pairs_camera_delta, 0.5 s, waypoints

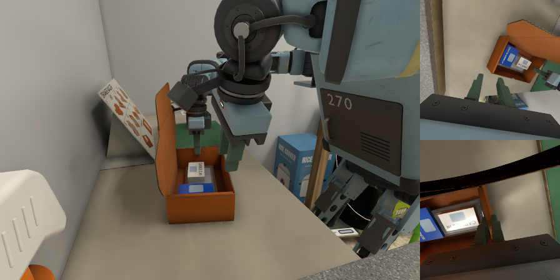R -42 32 728, 1 93 37, -6 -37 93, 9. L 31 28 373, -8 75 65, -24 -65 72, 31. Base. Camera 377, -1 -93 -38

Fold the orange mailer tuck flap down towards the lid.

R: position x=-31 y=-11 z=+27 rotation rx=-0.2 ry=-9.9 rz=-3.8 grip=-3 | L: position x=+0 y=+0 z=+0 | base forward=+0 left=+0 turn_left=+0.0
